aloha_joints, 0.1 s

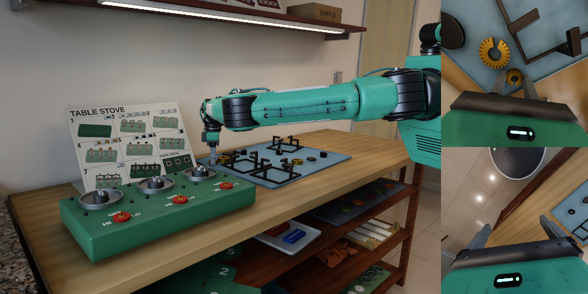R joints 117 53 -80 135 -56 100 -77, 341 -198 295, 0 0 -100, 28 96 0, 110. L joints 75 64 -80 75 84 -85 80, 625 554 20, 0 0 -100, -93 36 0, 37. Torso joints 567. Base. Camera -522 961 381, 91 -35 -24, -36 -93 0
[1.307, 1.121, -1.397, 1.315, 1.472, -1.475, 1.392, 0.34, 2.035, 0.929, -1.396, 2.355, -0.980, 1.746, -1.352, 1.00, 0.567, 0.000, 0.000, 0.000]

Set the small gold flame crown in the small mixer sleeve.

[1.315, 1.125, -1.393, 1.321, 1.473, -1.489, 1.394, 0.25, 2.035, 0.929, -1.395, 2.355, -0.980, 1.746, -1.351, 1.00, 0.567, 0.000, 0.000, 0.000]
